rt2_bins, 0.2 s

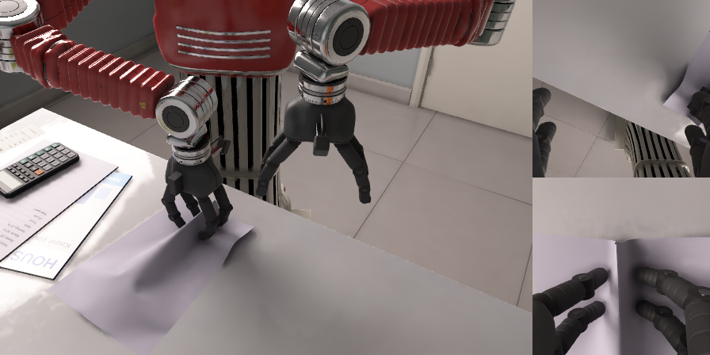R 513 13 15, 0 0 -100, 46 89 0, 25, tips 18 -19 146, 18 21 146, -18 22 146, -18 -25 146. L 571 206 170, 0 0 -100, 0 -100 0, 126, tips 18 74 147, 18 -74 147, -18 -74 147, -18 74 147. Camera 1118 184 620, -77 -7 -63, -9 100 1

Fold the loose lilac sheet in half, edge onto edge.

0 127 129 133 128 128 128 221 128 131 127 128 126 127 128 126 127 128 129 128 128 128 128 128 128 128 0 128 128 128 128 128 128 128 128 128 128 128 128
